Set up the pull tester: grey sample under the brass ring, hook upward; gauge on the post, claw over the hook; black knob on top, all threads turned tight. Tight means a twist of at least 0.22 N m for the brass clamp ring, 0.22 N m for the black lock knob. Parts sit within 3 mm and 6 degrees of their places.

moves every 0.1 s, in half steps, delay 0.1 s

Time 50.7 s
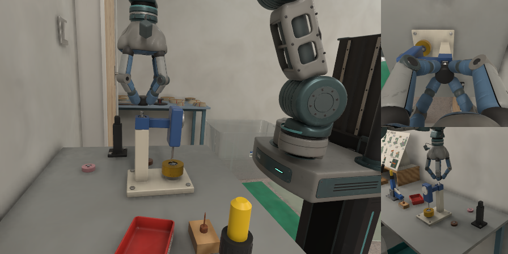C514 R467518384500600500414500551026t500478657i523500657m500523657r477500657e539453387

hold
hold
R500504500
R501510498
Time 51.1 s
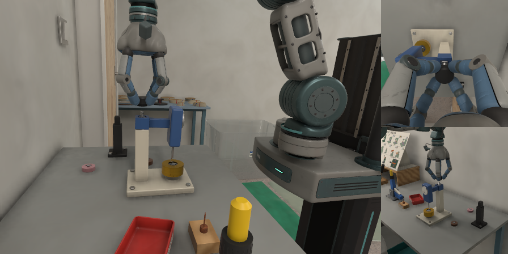C514 R467518384500600500414500551026t500478657i523500657m500523657r477500657e539453387

R501512498
R500510500
R500510500
R500512500
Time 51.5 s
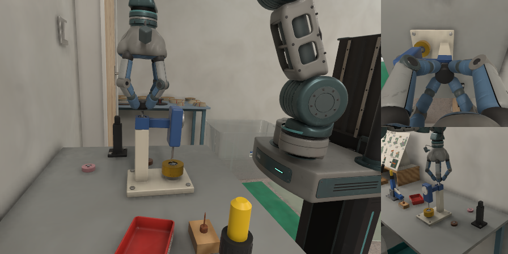C514 R467521384500600500414500551026t500478657i523500657m500523657r477500657e539453386

R500512500
R500510500
R500510500
R500510500
